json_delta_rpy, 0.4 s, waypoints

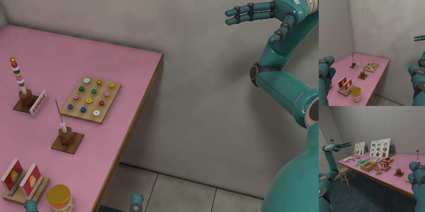R 335 -287 1137, 51 86 -6, 84 -52 -19, 126, tips 0 -75 146, 12 74 147, -12 74 147. L 396 271 1153, 61 -79 -7, -79 -60 -7, 126, tips 0 75 145, 12 -74 147, -12 -74 147. Base. Camera 177 452 1654, 32 -60 -73, -88 -47 0

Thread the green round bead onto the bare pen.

{"right": {"position": {"x": 3.2, "y": 3.1, "z": -0.3}, "rotation": {"roll": -0.2, "pitch": 0.2, "yaw": 0.1}}, "left": {"position": {"x": 3.1, "y": 2.9, "z": -1.8}, "rotation": {"roll": -0.2, "pitch": 0.2, "yaw": -0.1}}, "base": {"forward": 64.4, "left": 55.3, "turn_left": 8.3}}
